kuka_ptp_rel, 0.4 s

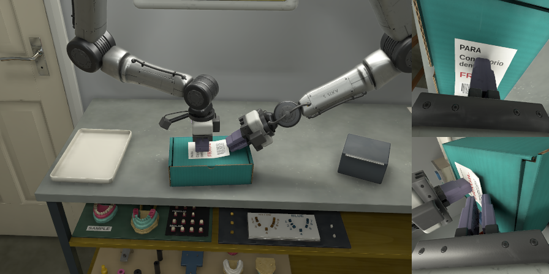R joints 15 42 -102 104 -139 3 56, 82 -48 93, -9 84 -53, 6 -53 -85, 9. L joints 24 21 -113 110 14 -83 26, 74 36 84, 1 0 -100, 99 10 1, 0. Torso joints 725. Base. Camera -780 -22 704, 82 5 -57, 5 -100 0

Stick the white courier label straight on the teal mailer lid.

R: PTP_REL {A1 12.14, A2 7.73, A3 -14.37, A4 4.56, A5 2.50, A6 -10.75, A7 1.10}
R: GRIP(46.8)
L: PTP_REL {A1 0.06, A2 -0.02, A3 0.10, A4 0.80, A5 0.09, A6 -0.80, A7 0.10}
